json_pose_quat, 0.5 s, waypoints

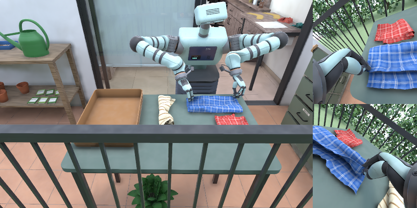R 641 -124 855, 13 28 -95, 97 14 17, 0, tips 12 46 99, 19 43 104, 3 43 103. L 611 117 854, 20 -24 -95, -76 -64 0, 0, tips 11 -47 99, 17 -35 101, 3 -44 104. Base. Camera 1523 -262 1468, -81 -4 -59, -4 100 -2
{"right": {"position": [0.641, -0.124, 0.855], "rotation": [0.041, -0.638, -0.754, -0.149], "gripper": 0.000, "thumb": [0.012, 0.046, 0.099], "index": [0.019, 0.043, 0.104], "middle": [0.003, 0.043, 0.103]}, "left": {"position": [0.611, 0.117, 0.854], "rotation": [0.067, 0.896, -0.416, 0.142], "gripper": 0.000, "thumb": [0.011, -0.047, 0.099], "index": [0.017, -0.035, 0.101], "middle": [0.003, -0.044, 0.104]}, "base": [0.000, 0.000, 0.000]}

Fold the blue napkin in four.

{"right": {"position": [0.625, -0.124, 0.845], "rotation": [0.042, -0.638, -0.754, -0.149], "thumb": [0.017, 0.062, 0.089], "index": [0.016, 0.026, 0.095], "middle": [0.004, 0.037, 0.100]}, "left": {"position": [0.592, 0.116, 0.845], "rotation": [0.067, 0.896, -0.416, 0.140], "thumb": [0.017, -0.062, 0.089], "index": [0.016, -0.027, 0.095], "middle": [0.004, -0.037, 0.100]}}
